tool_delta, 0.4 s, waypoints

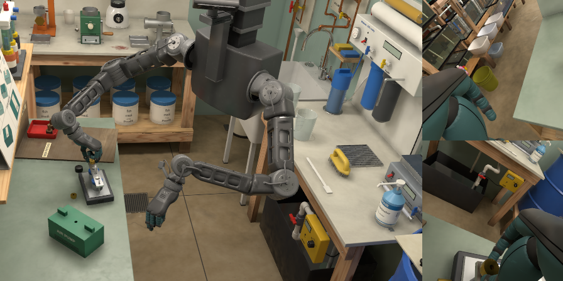R -352 1236 1671, 0 100 1, 100 0 1, 8, tips 14 31 124, 16 65 125, 7 43 72, -10 41 63. L -51 1154 1233, 0 100 -1, 54 1 84, 16, tips 15 -25 124, 15 -69 126, 7 -43 74, -10 -40 66. Base. Camera 1342, 6 54 84, 99 -12 0

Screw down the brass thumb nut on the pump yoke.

R500500499500500600492t502513496i502489497m500500495r500500496 L500500500500500500499t500500500i500500500m499500500r500500500 B500500500
